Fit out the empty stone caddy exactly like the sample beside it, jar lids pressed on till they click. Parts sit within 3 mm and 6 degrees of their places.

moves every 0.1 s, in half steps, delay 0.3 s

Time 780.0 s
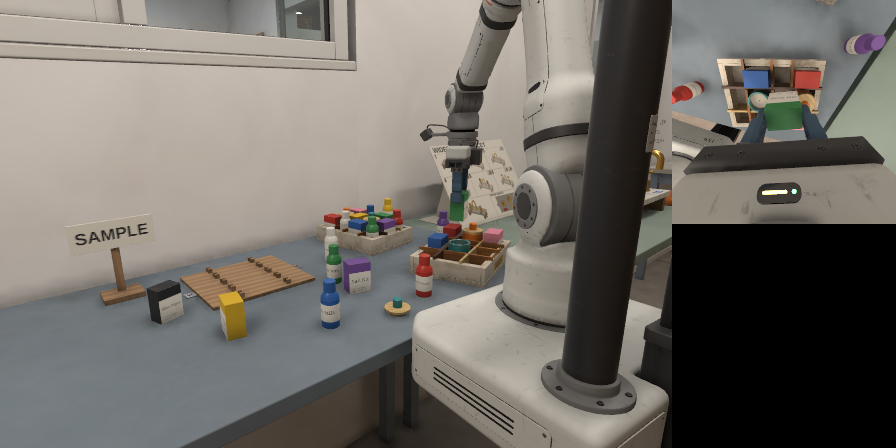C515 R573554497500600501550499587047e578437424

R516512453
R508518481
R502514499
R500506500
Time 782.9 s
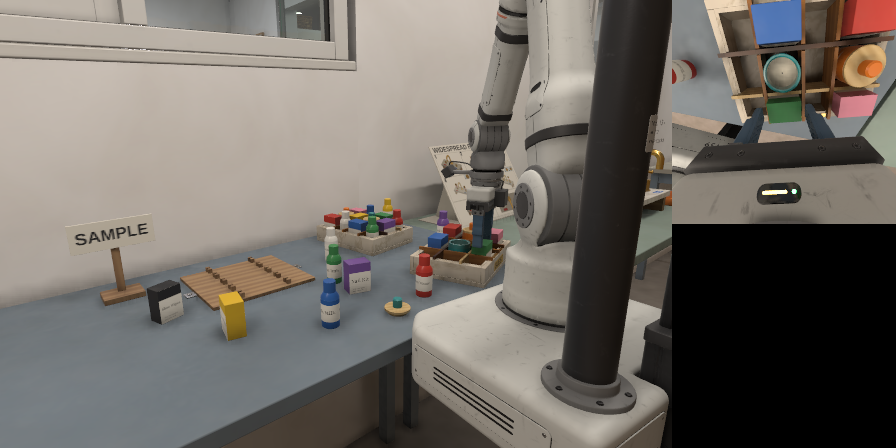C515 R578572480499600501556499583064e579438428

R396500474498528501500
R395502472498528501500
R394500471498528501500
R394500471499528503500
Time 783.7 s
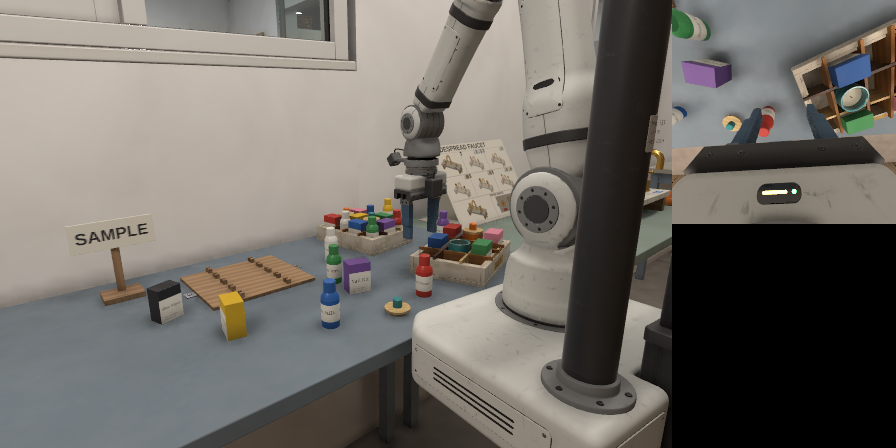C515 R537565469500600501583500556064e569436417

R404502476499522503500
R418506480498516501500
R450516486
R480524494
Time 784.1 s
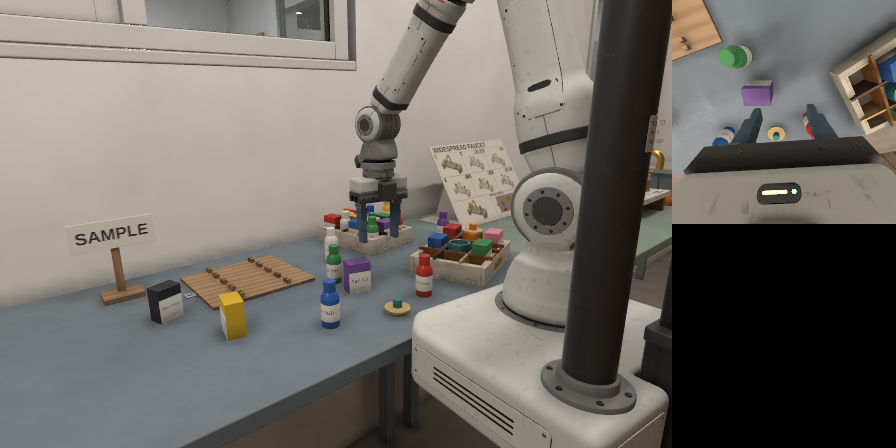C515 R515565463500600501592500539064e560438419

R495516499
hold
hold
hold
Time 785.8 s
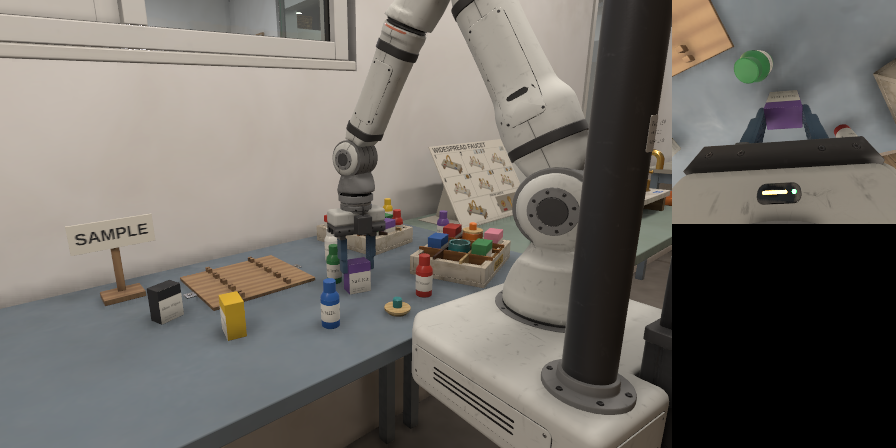C515 R508581462499600500593501535048e546444429

hold
R500476500
R503452501500506500500
R514432503500518500500
R526422508500530500500
R539424511500536500500
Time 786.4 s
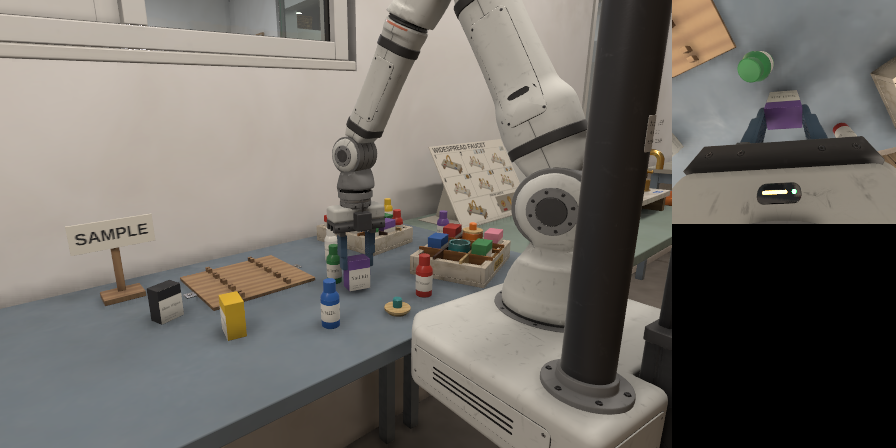C515 R508576462499600500594501534047e550442426

R552434513499536498500
R563448516499536498500
R571460520502538499500
R576474522502538499500
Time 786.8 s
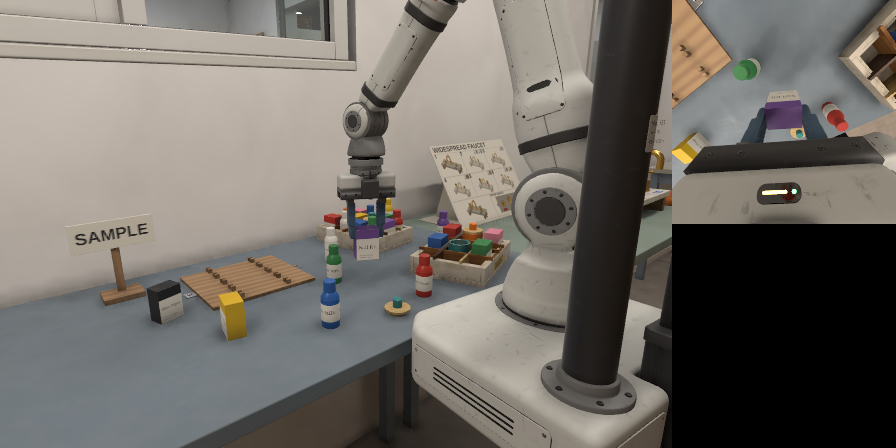C515 R516560464499600500600501510047e564437417

R582486523499538498500
R583496525499538498500
R583498525501538497500
R583500522501538497500
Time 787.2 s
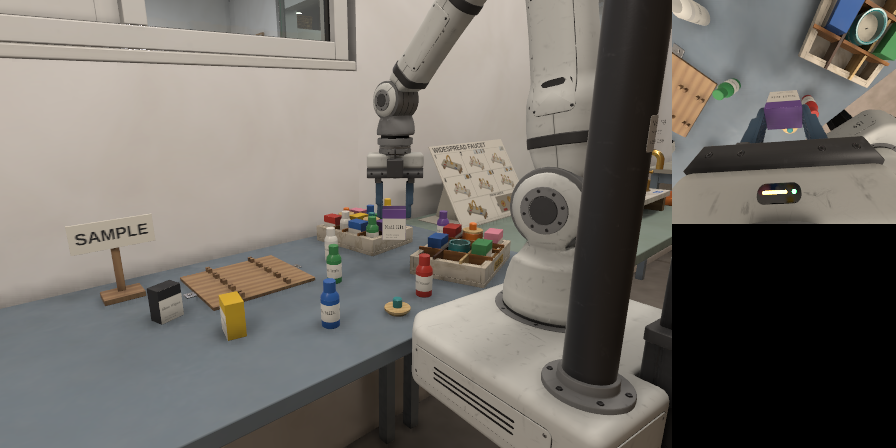C515 R532554468499600500598501481047e573435410

R582502523502536499500
R580502524500530500500
R574502523499524498500
R549512515501514497500
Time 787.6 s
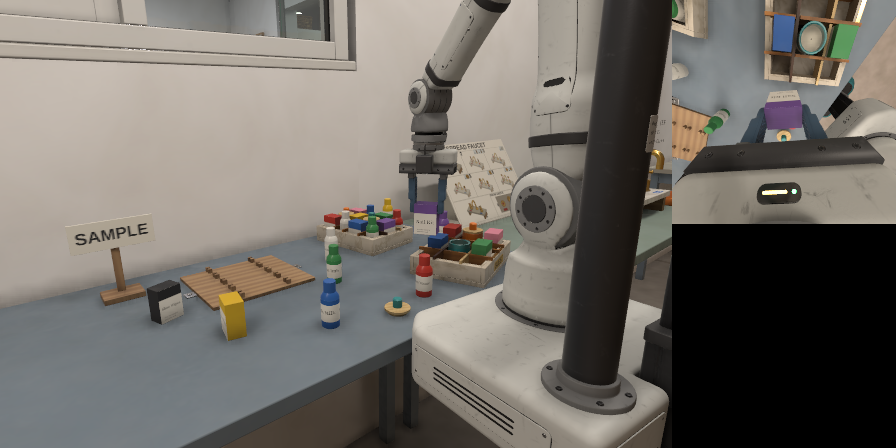C515 R548553473499600500590501457047e576435408

R523522507
R507518503
hold
hold
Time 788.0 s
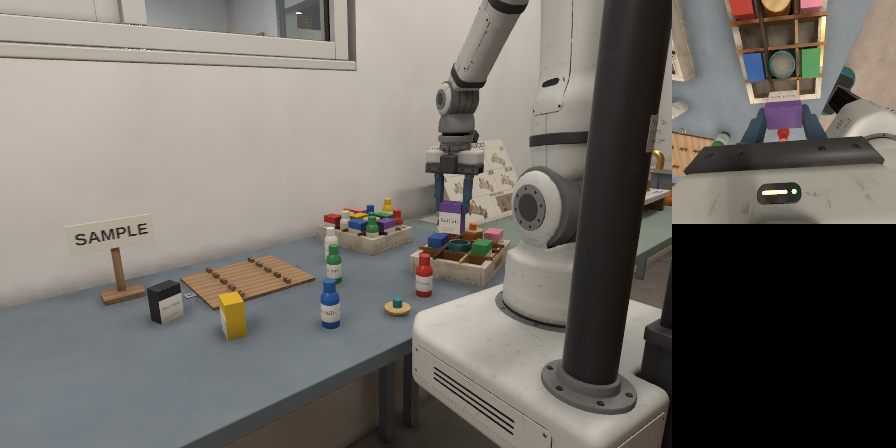C515 R561555476499600501583501444047e578435408

hold
R500520500
R500542500502500499500
R498558501
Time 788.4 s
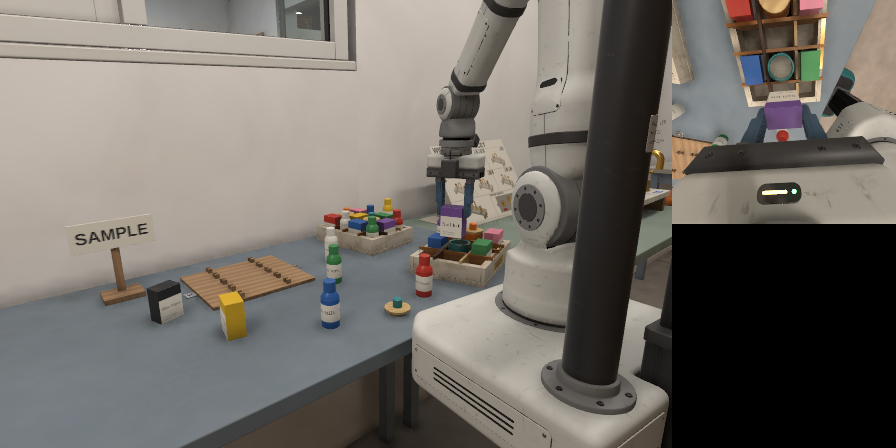C515 R562557477500600501583500444047e577435410

R499566498
R500564500
R500556500
R500542500
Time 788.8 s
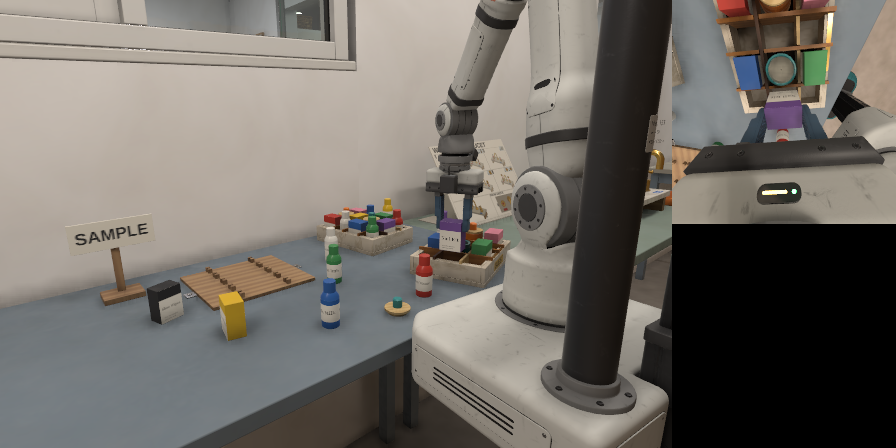C515 R561568477500600501583500444047e575437421

R502526499500500500512
R502512499
hold
hold
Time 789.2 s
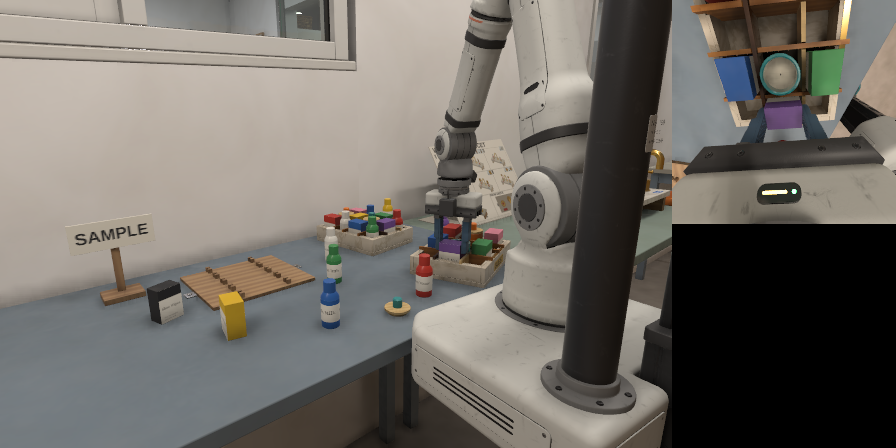C515 R561578477500600501583500444047e572439431

hold
hold
hold
hold
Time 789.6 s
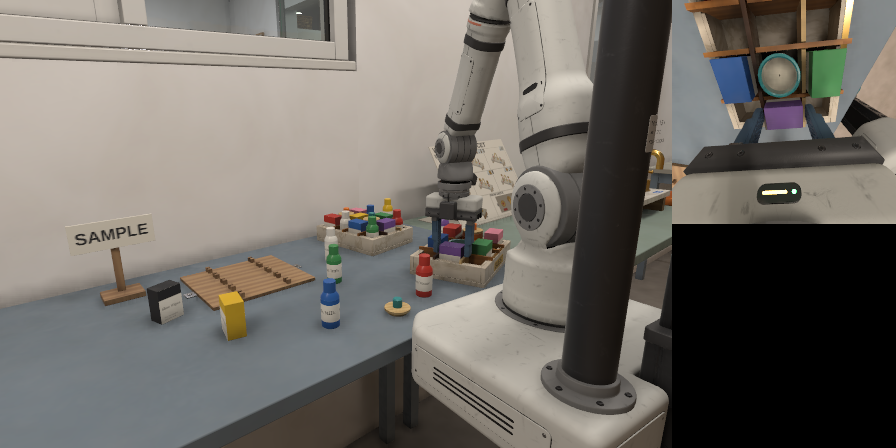C515 R561578477500600501583500444059e572440431

R500476500
R496452498500500500504
R481440488500502500500
R462444479500504500500
R434464468500508500500
R412486455500510500500
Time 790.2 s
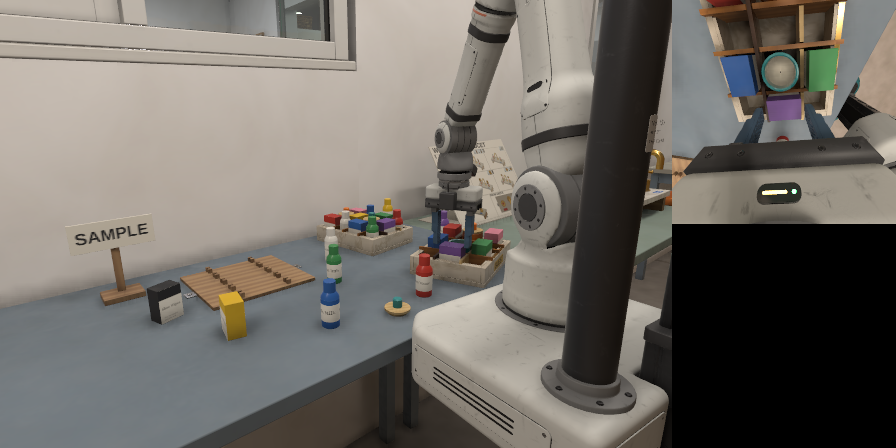C515 R560570476500600501583501444062e574437422

R405498450498512501500
R403502448498514501500
R402502447499516503500
R401500448499516503500
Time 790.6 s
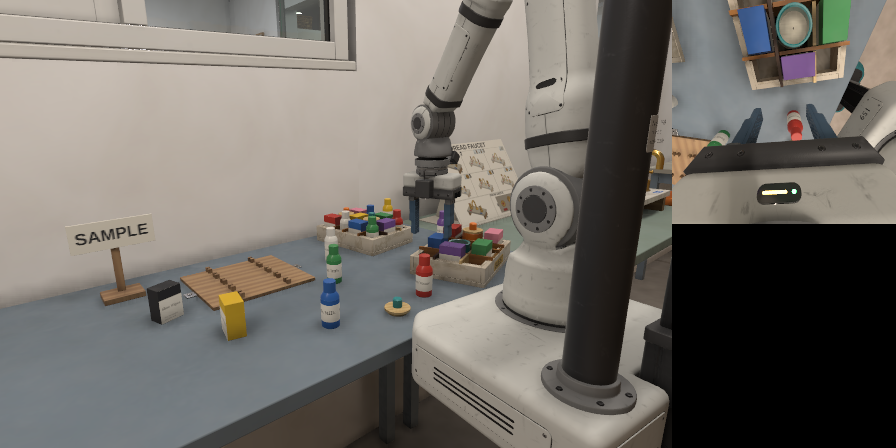C515 R543565467501600502578500438063e572436414

R401500448499514503500
R401502448498514501500
R401502448498516501500
R402500449498516504500
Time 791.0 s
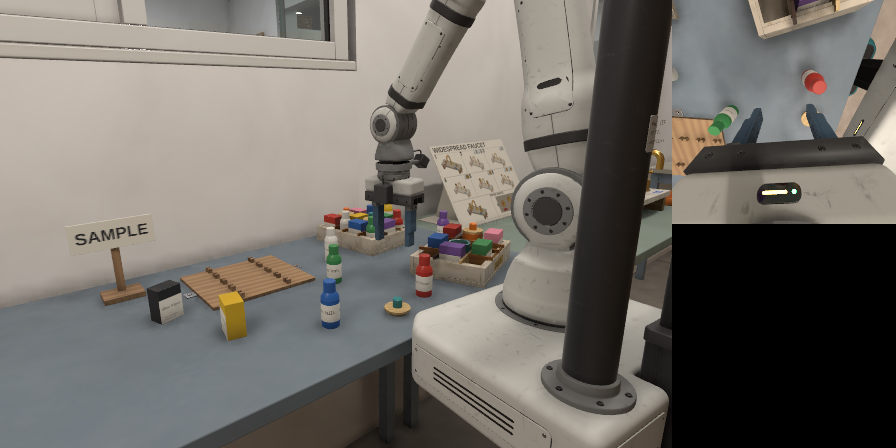C515 R524565457501600502572501430063e567436414

R402500449498514504500
R401500448498514501500
R401502448498514501500
R401502448498516501500
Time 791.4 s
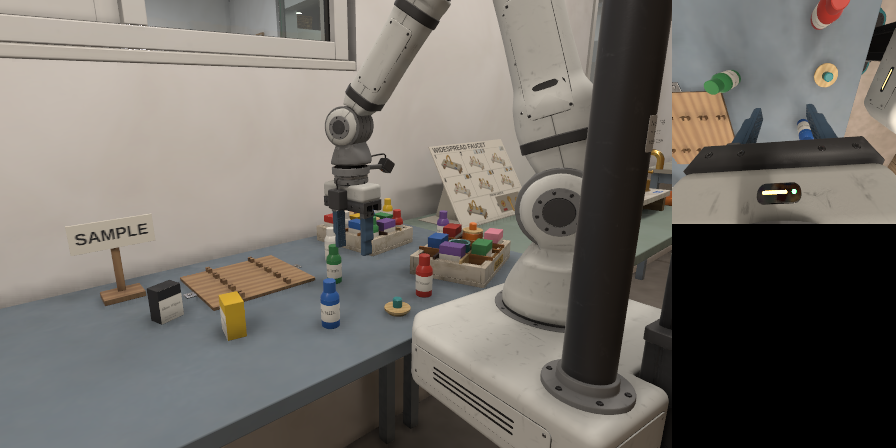C515 R500565445500600501563501422063e555438414

R403502448499516503500
R402502449499514503500
R401502448498514501500
R402502449498514501500
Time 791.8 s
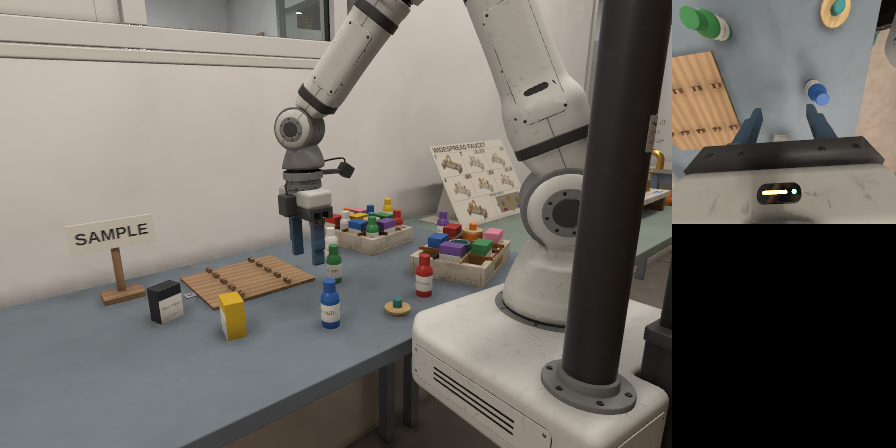C515 R479565433500600501553501415063e543442412

R411502453498510501500
R425504461498506501500
R452514475
R479524489
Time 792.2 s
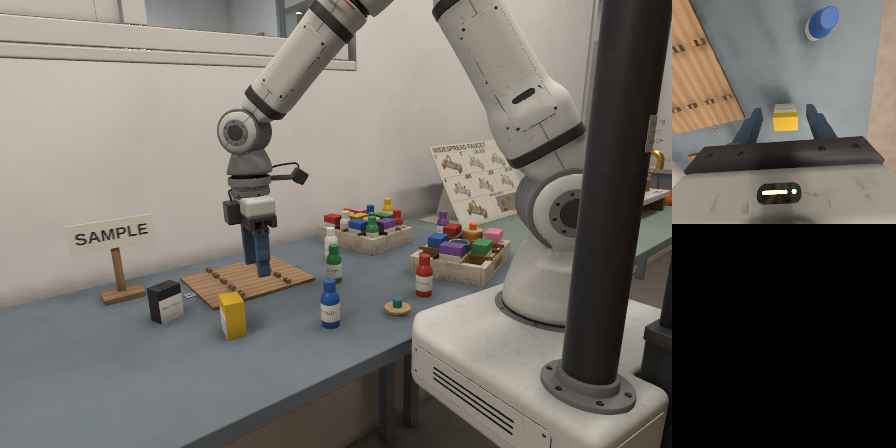C515 R458565423500600500545500411063e529448409

R496516498501500502500
R500504500
hold
hold
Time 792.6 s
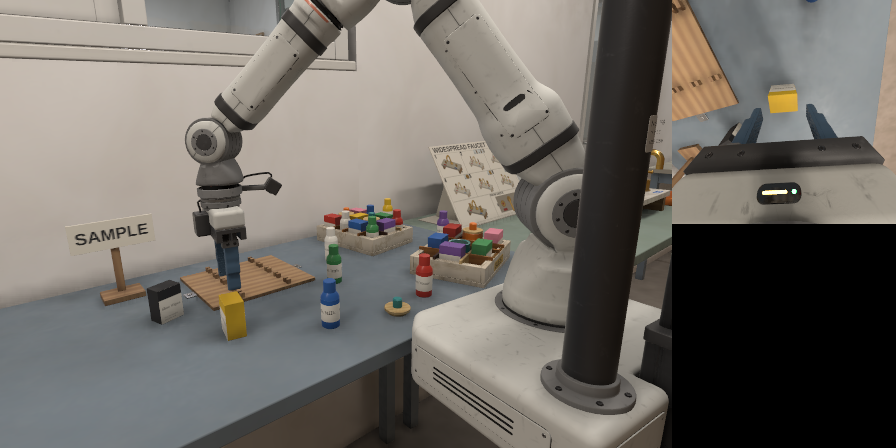C515 R452568419500600500544500410063e524452408

R499516503
R499532503
R500540500500502500500
R500540500
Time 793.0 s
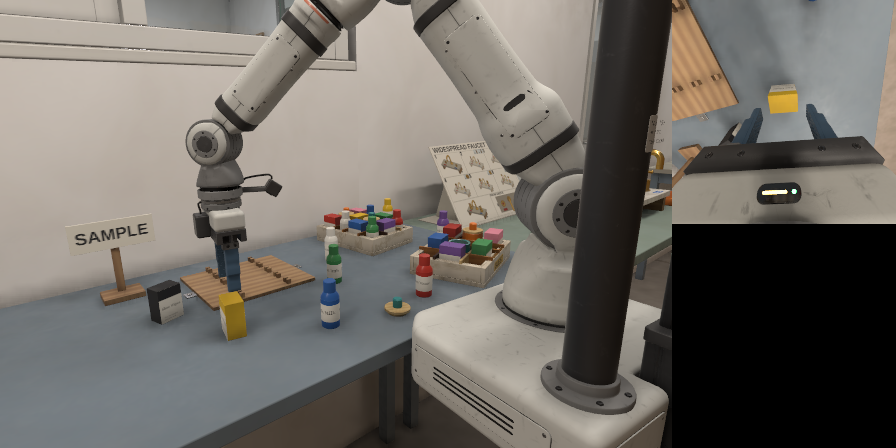C515 R452569419499600500544501410063e523452408

R502534499
R500526500500500500474
R500514500
R500506500
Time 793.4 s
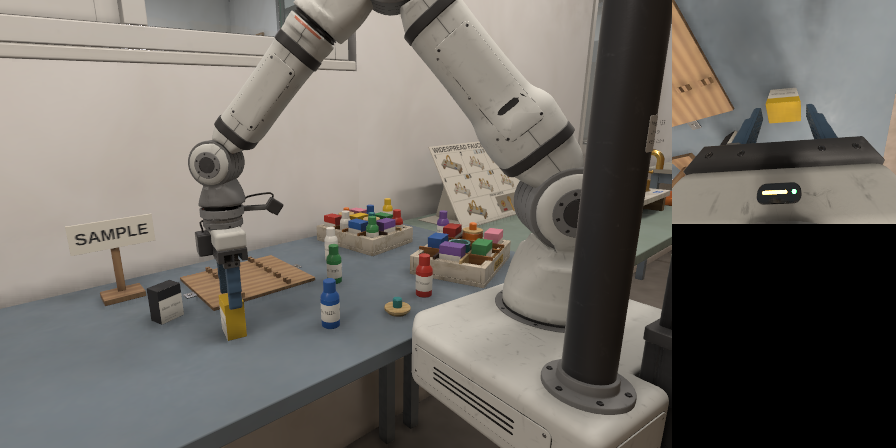C515 R452578419499600500543501410063e518456409

hold
hold
hold
hold
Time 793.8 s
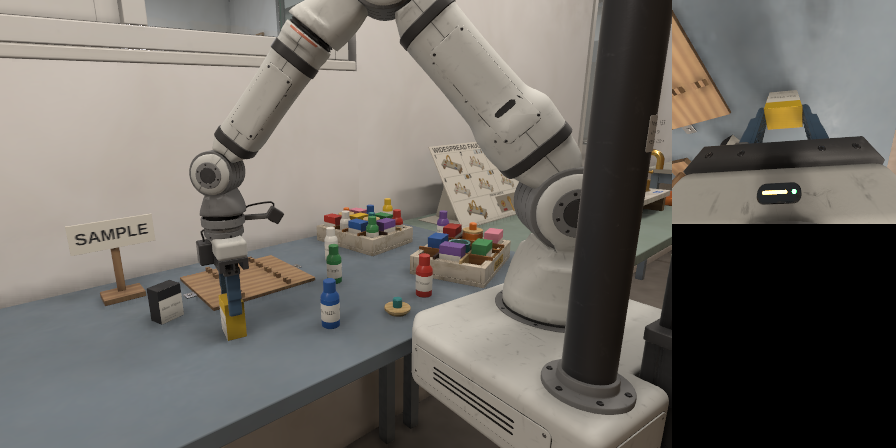C515 R452580419499600500543501410048e517457409

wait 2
R500478500
R504452502
R519424512500496500500
R537412522500494500500
R556416534500492500500
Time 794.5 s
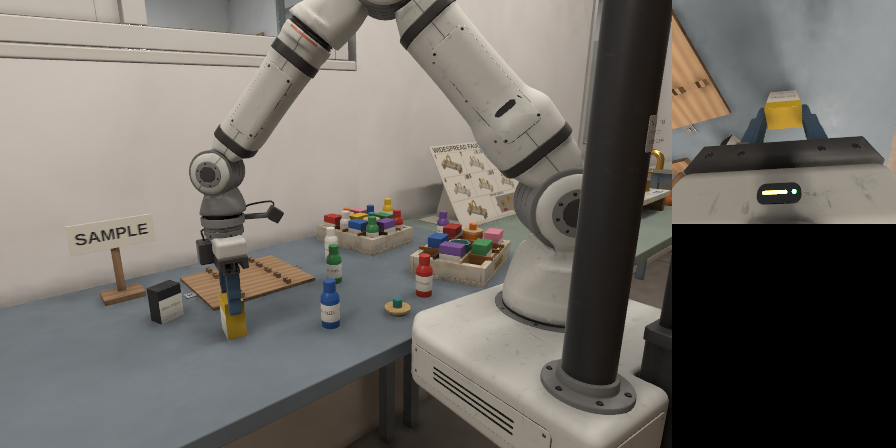C515 R451577420499600500543501410047e520454409

R571430544499490498500
R580450552499488498500
R588466557500488500500
R592482559502488499500
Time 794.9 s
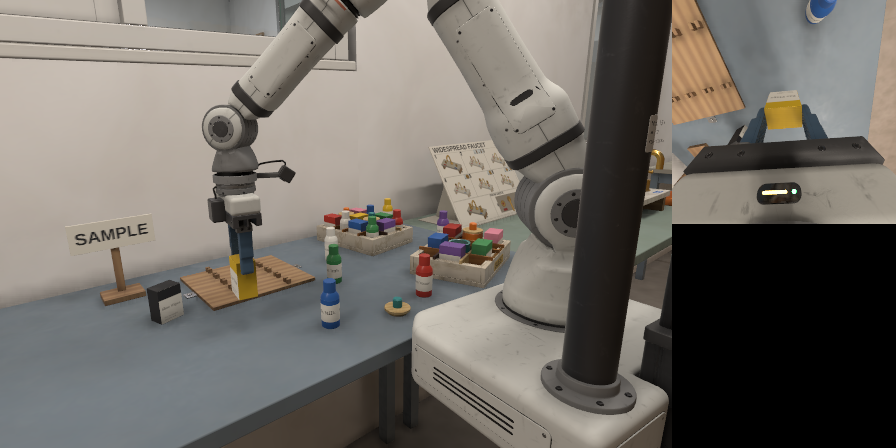C515 R461559425498600500548501412047e537445410

R593494558501488497500
R594500560501488497500
R594500560502488499500
R594500560502488499500
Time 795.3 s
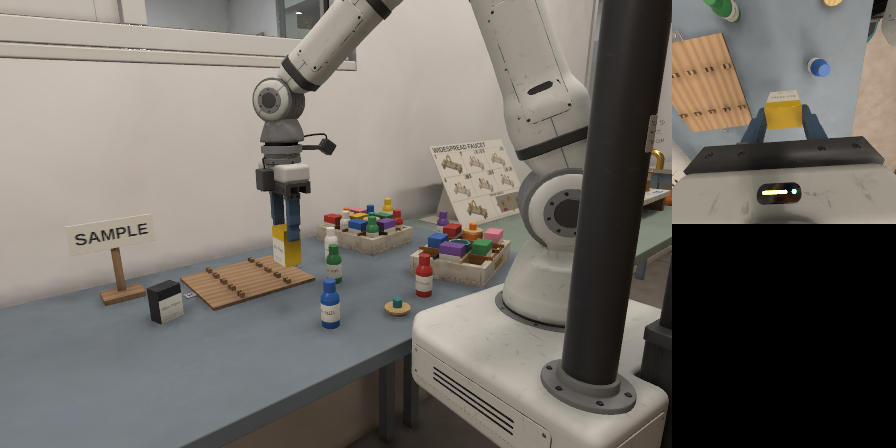C515 R480553437498600500556501417047e552439411

R594500560502488499500
R594502563500488500500
R596502562499488498500
R594500560501488497500
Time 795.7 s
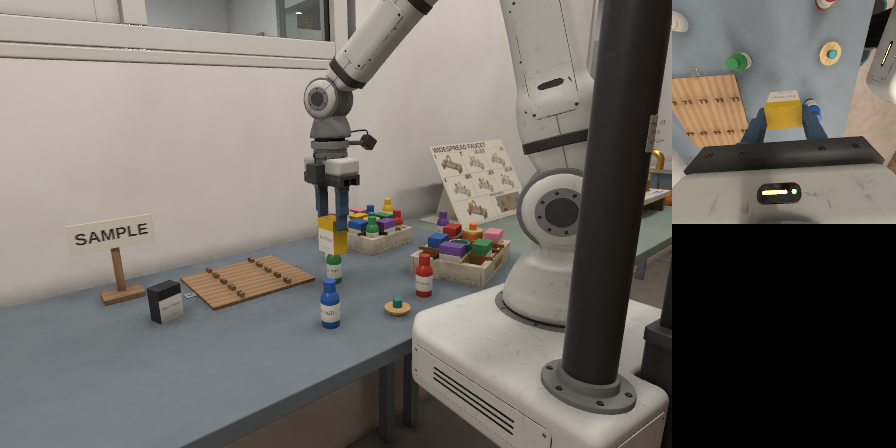C515 R501553450499600500563501422047e564436411

R593500561502488499500
R594500560502488499500
R596502562502488499500
R594502563501488497500
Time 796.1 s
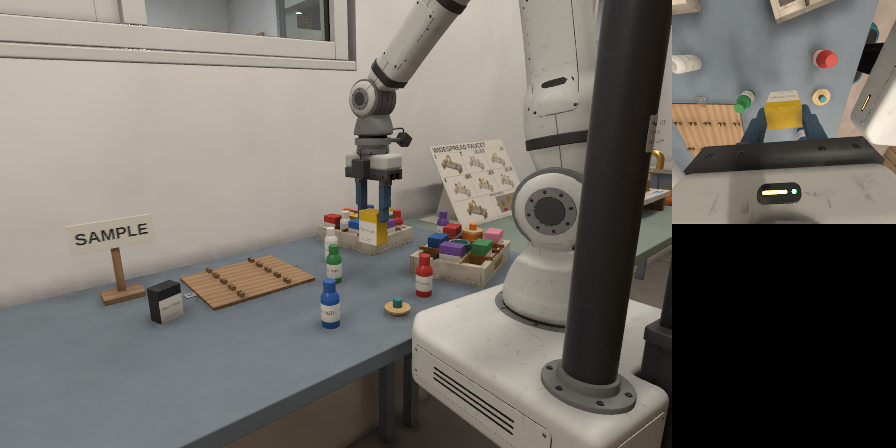C515 R521553463499600500570501428047e571435411

R594500563501488497500
R596500562501488497500
R596502562502490499500
R596502562502490499500
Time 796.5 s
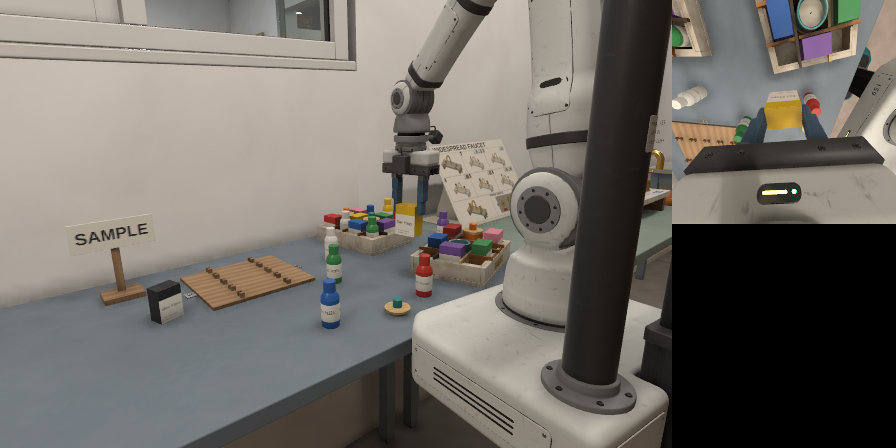C515 R542553476499600500576501435047e574435413

R593500561501490497500
R586500558501492497500
R577502550
R549514531502498499500
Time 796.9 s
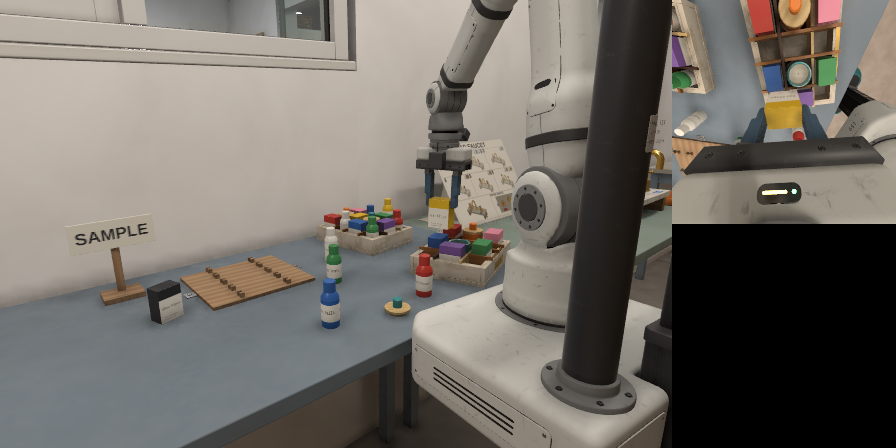C515 R562553489499600500581501441047e577436420

R521522515
R506516506
hold
hold
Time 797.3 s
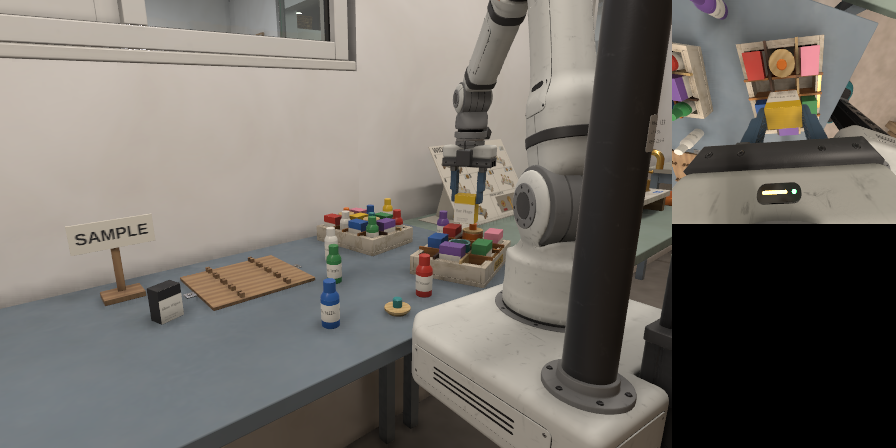C515 R576555497499600500583501444047e579438426

hold
R498520501
R500542500502500499500
R500558500
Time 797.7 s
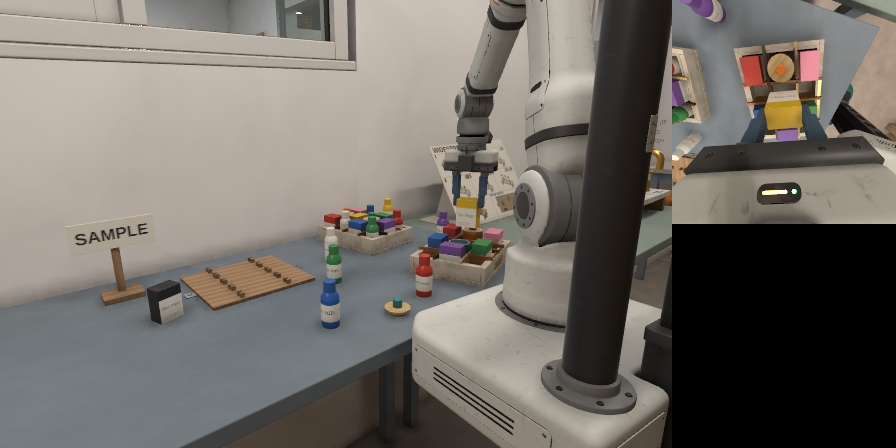C515 R576556498499600501583501444047e579438427

R500564500
R500564500
R500556500
R499540498
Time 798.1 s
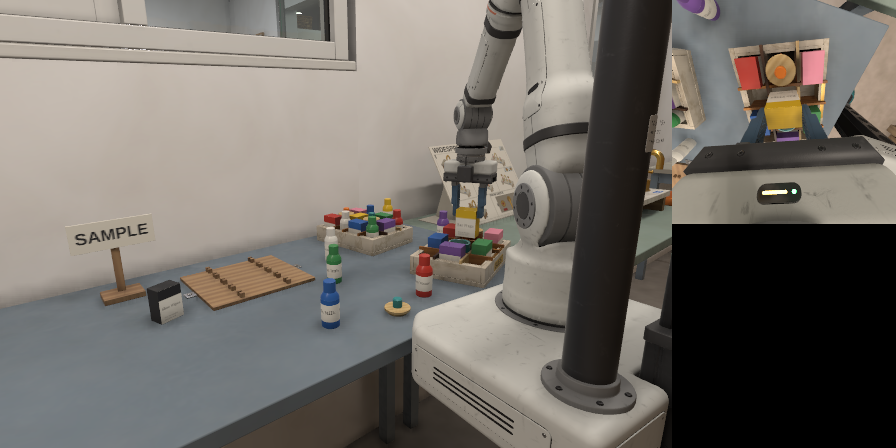C515 R576566498500600501583501444047e578441435

R499524498500500500512
R500512500
hold
hold
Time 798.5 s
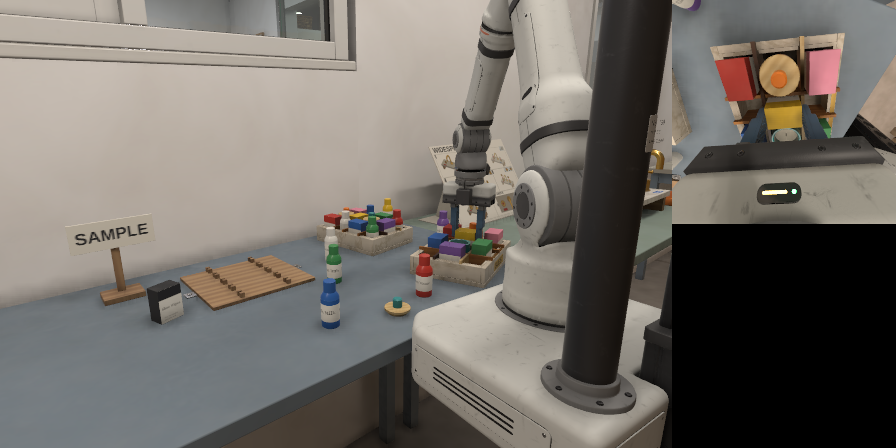C515 R576576498500600501583501444047e578443442

hold
hold
R500478500
R497454499500500500478
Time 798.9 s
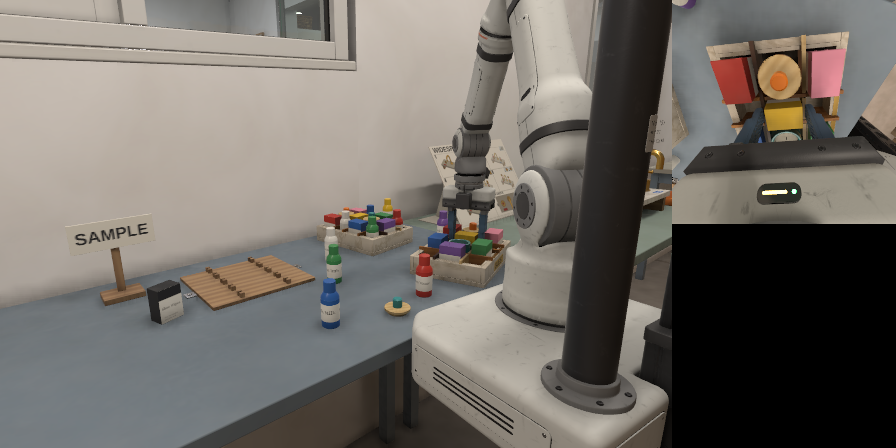C515 R576578498500600501583501444059e578444443

R484432500
R465424505
R435442511
R411470514
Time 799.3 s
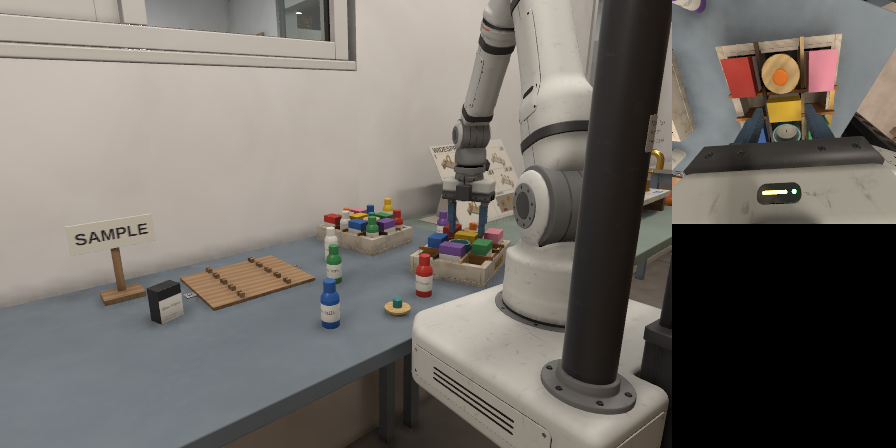C515 R574569498500600501583501444051e578441436

R398490517
R395498516
R394500515
R394502517
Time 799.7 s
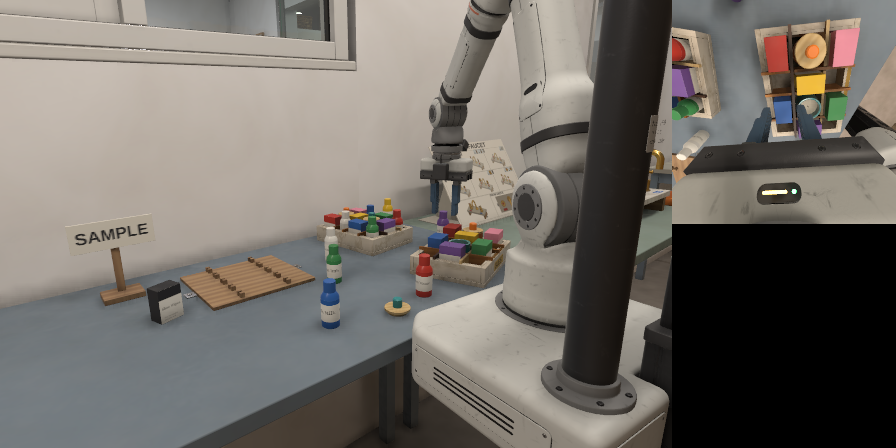C515 R557561501500600501583500444037e572440433

R394502517
R395502516
R394502515
R394502517
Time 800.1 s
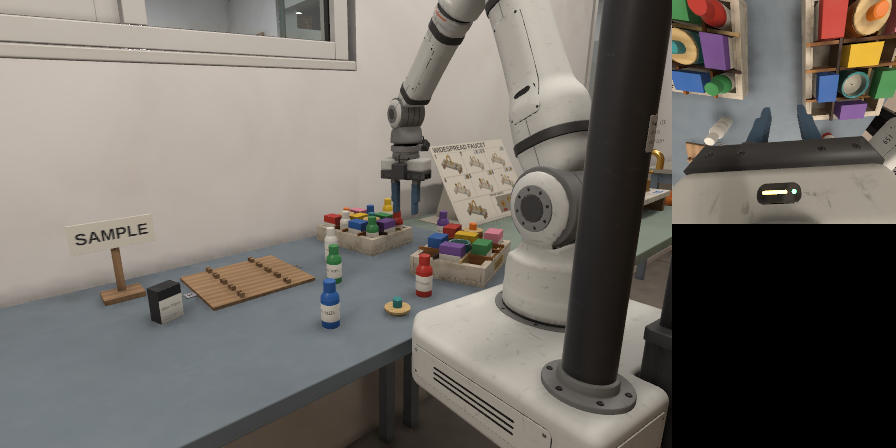C515 R534561505500600501583500444037e563443438

R395500516498500501500
R397500515
R406500515
R419502514
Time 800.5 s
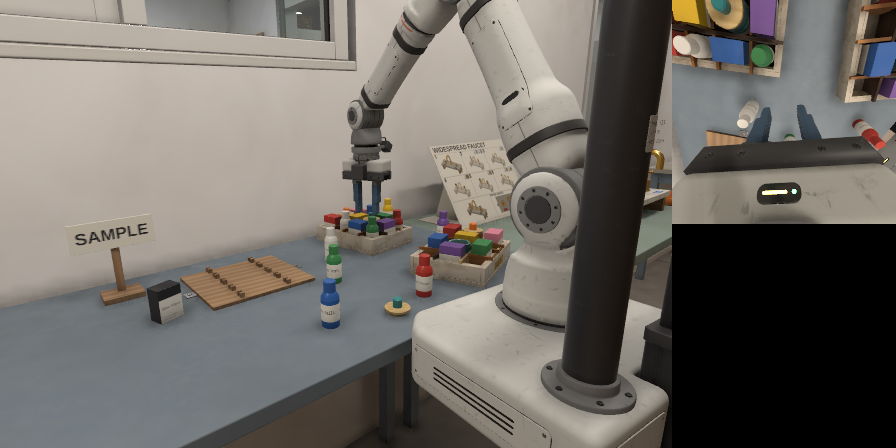C515 R511561508500600501583500444037e551449444

R450512507
R480520502
R496514500
hold
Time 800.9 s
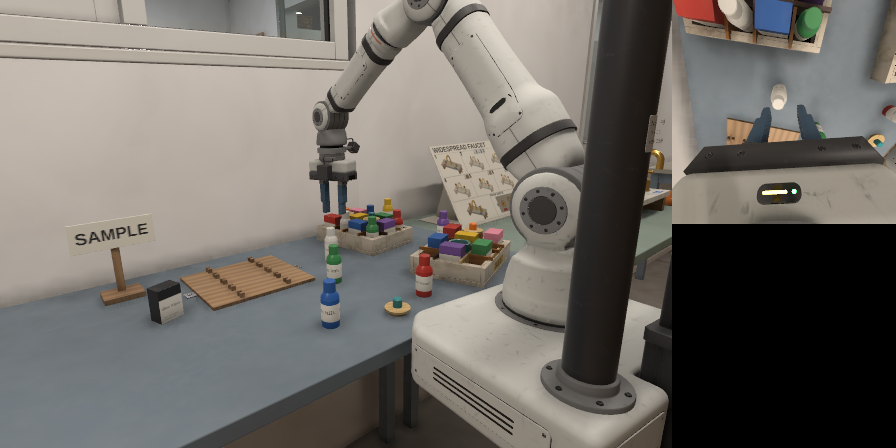C515 R494562511500600500583500444037e542455448

hold
R502500499
hold
hold
R500514500
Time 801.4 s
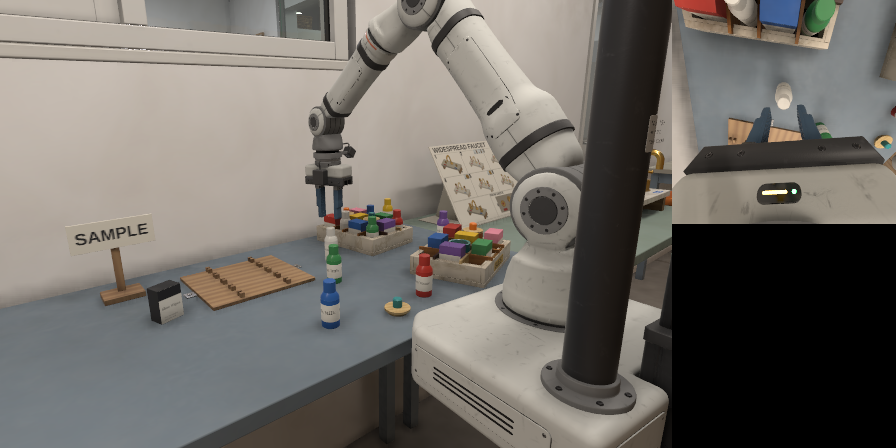C515 R494564511500600500583500444037e542456449

R500530500
R501538502
R500536500
R500530500
R500524500500500500463
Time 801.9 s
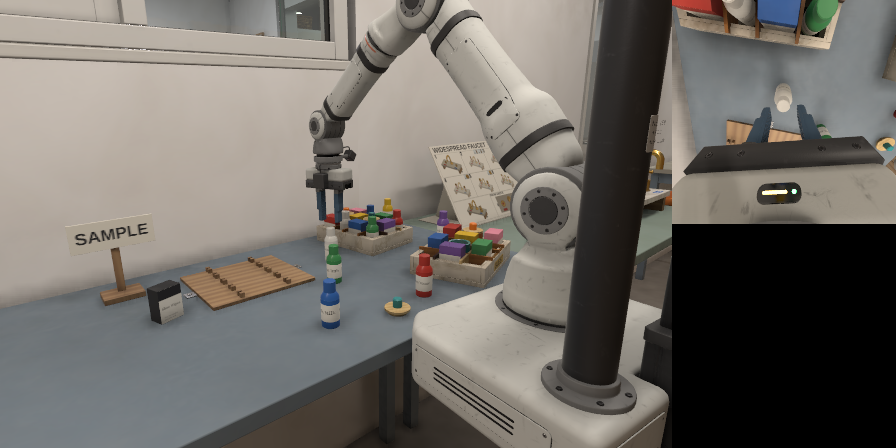C515 R493568511500600500583500444037e540458451

R500514500
R500506500
hold
hold
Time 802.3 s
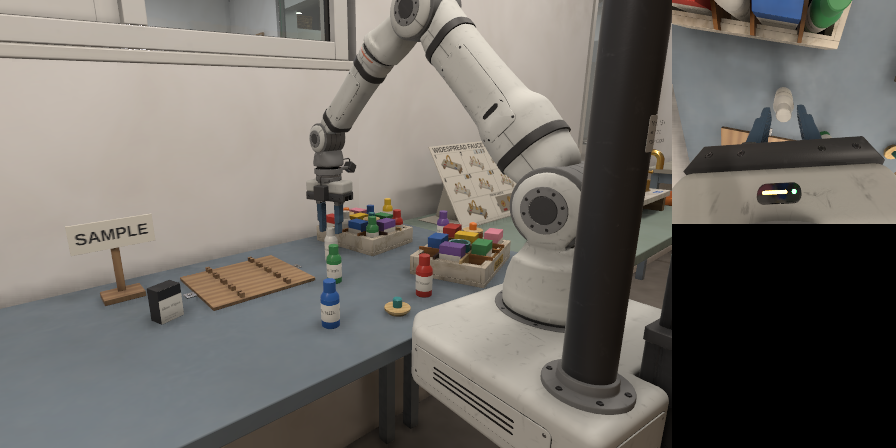C515 R493574511500600500583500444037e539459453

hold
hold
hold
R502478499
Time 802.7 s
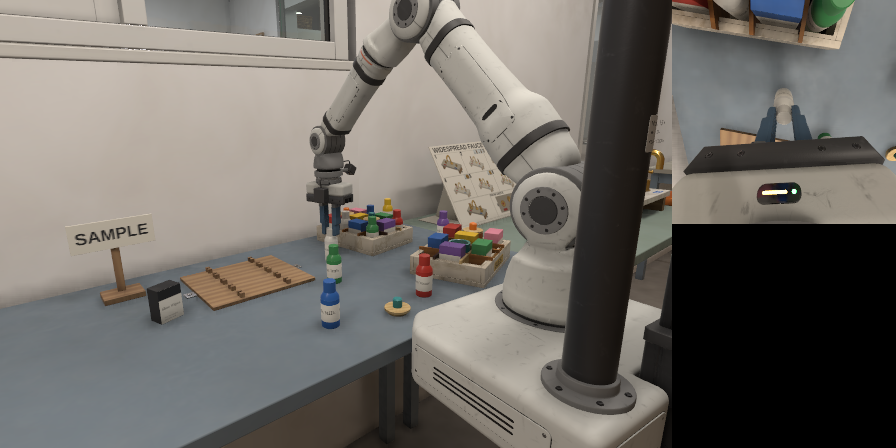C515 R493575511500600500583500444021e538460453

R506452499
R521426499
R538414498
R562418495
R580430494
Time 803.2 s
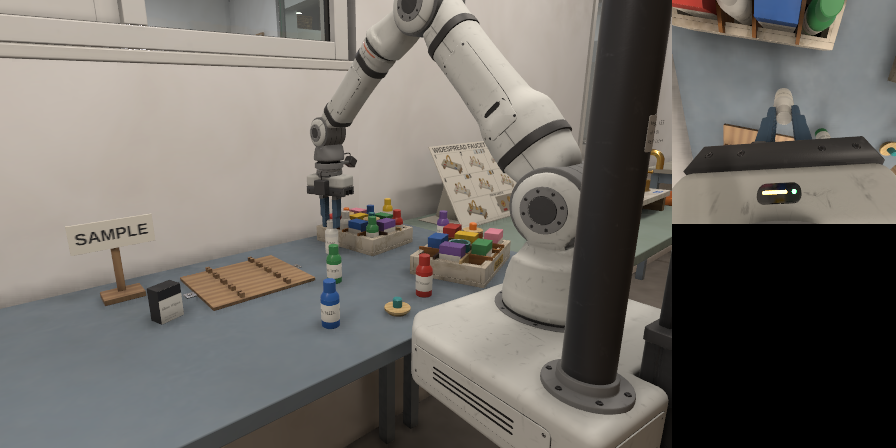C515 R495565511500600501583501444021e542456449

R592448494
R600464491
R604480491
R607490492
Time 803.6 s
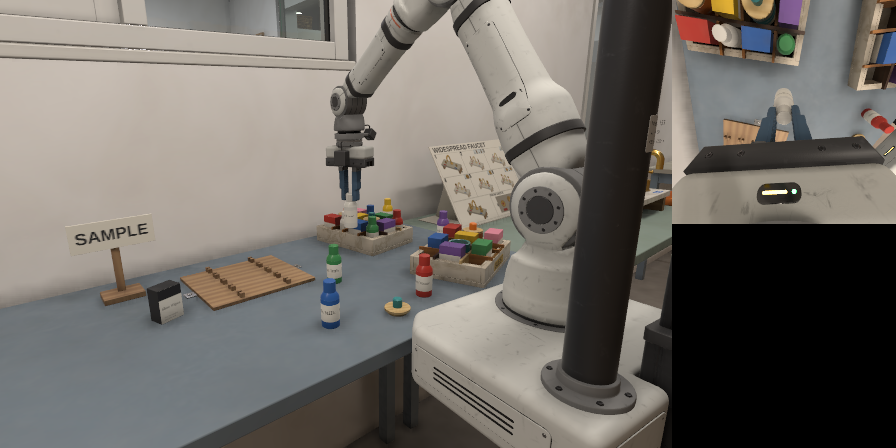C515 R509551510499600501583501444021e551448443

R608498493
R608500493
R610500492
R607500492
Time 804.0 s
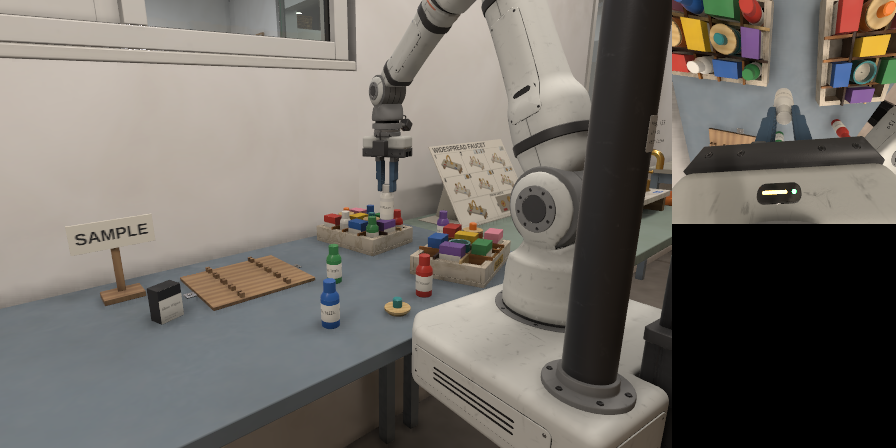C515 R535548508499600500583501444021e566441434

R598500492
R585502493
R555510497
R523520500
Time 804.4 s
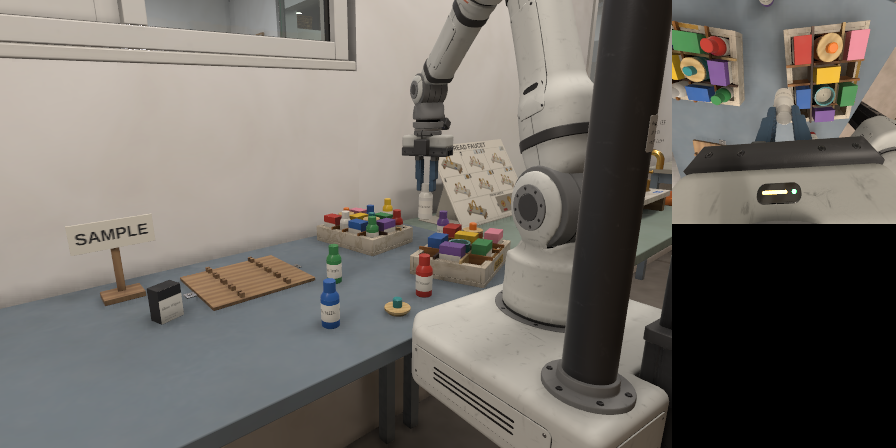C515 R558548506499600500583501444021e574439430

R504516502
R500506500
hold
hold
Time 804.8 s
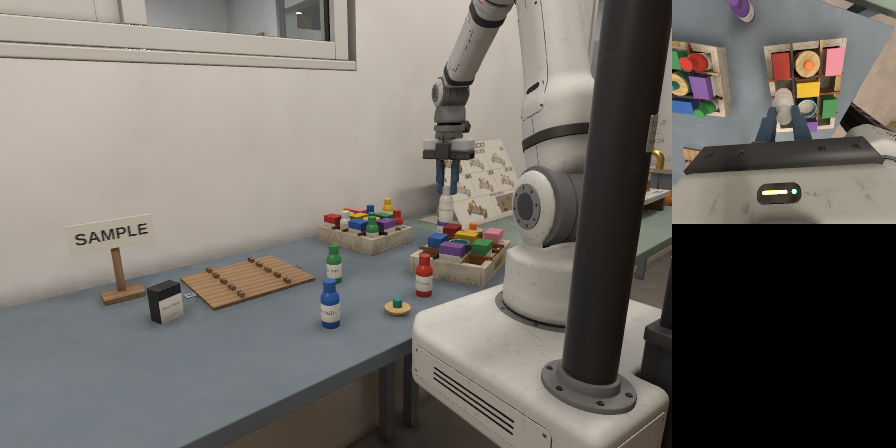C515 R565551505500600500583500444021e575439430

R500520500
R500542500498500501500
R500558500
R500566500
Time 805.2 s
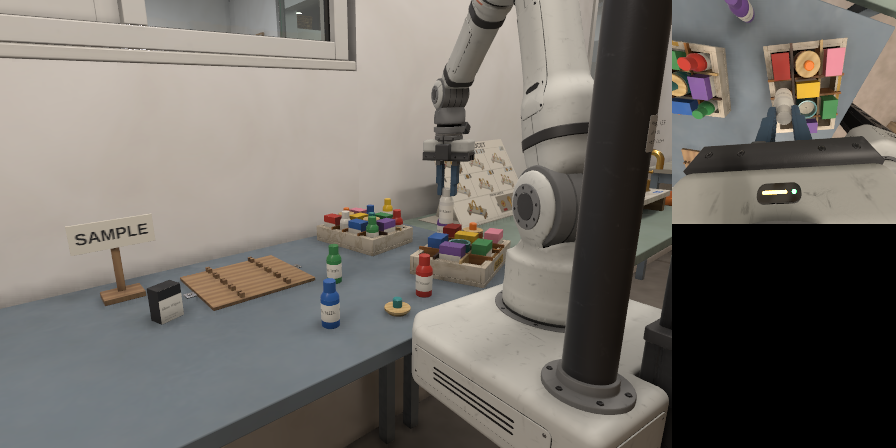C515 R565551505500600501583500444021e575439430

R500564500
R500556500
R500542500
R500526500500500500511
